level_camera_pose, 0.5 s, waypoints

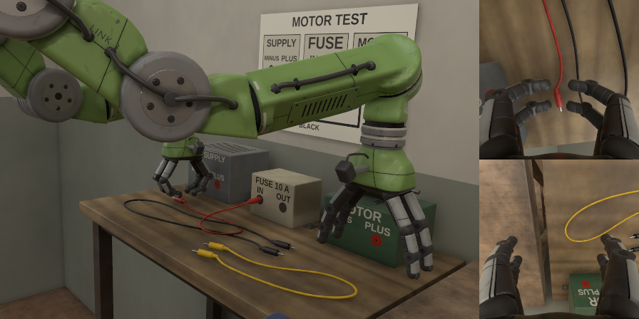R 200 255 631, 0 100 0, -67 0 74, 126, tips 18 -74 147, 18 74 147, -18 74 147, -18 -74 147. L -120 315 1056, 3 100 -6, -85 -1 -52, 23, tips 18 20 131, 18 -19 130, -18 -19 131, -18 19 130. Base. Camera 336, 1 21 98, 100 -4 0
R550564408500600500433500574126t500500500i500500500m500500500r500500500 L470579514503600494415499448023t500500500i500500500m500500500r500500500 B500500500

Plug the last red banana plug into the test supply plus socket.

L471585514503600494415499447023
